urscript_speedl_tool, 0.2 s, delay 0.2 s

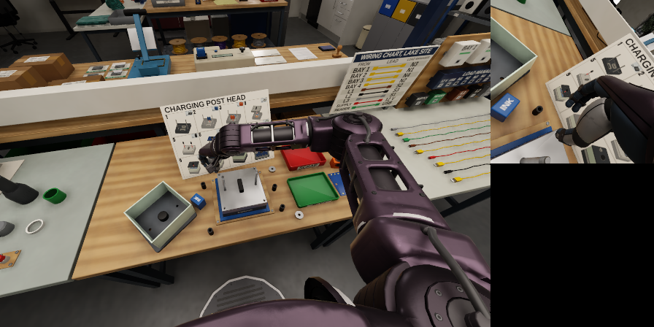R -116 481 367, -1 100 0, -77 -1 63, 33, tips 12 16 104, 20 62 106, 6 62 105, -8 34 55, -18 33 50. Base. Head -13 52. Camera 642, 0 78 62, 100 0 0

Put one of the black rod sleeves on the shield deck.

speedl(in_tool([0.044, 0.059, 0.108, -0.02, 0.00, 0.72]), a=5)
rq_move(148)
set_thumb([0.000, 0.000, 0.000])
set_index([0.000, 0.000, 0.000])
set_middle([0.000, 0.000, 0.000])
set_ring([0.000, 0.000, 0.000])
set_little([0.000, 0.000, 0.000])
set_base([0.000, 0.000, 0.00])
set_head([0.00, 0.00])
